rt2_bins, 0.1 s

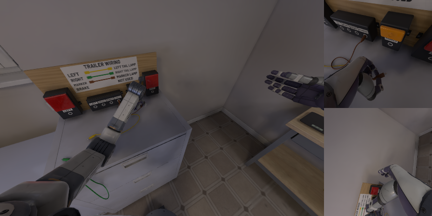R 486 -320 396, 48 87 13, 84 -41 -35, 96, tips 15 -12 123, 21 106 124, 4 106 125, -13 107 122, -28 104 102. L 670 208 42, 31 -38 -87, -15 -92 35, 1, tips 18 -34 106, 18 -57 108, 7 -45 63, -10 -43 56, -22 -42 51. Base. Head 6 43. Camera 132 9 549, 73 8 -68, 11 -99 0

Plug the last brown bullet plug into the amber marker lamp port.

0 128 128 128 128 128 128 0 128 128 128 128 128 128 128 128 128 128 128 128 128 128 128 131 131 128 121 128 152 255 128 130 129 127 126 129 128 128 128 128 128 128 128 128 128 128 128 128 128 128
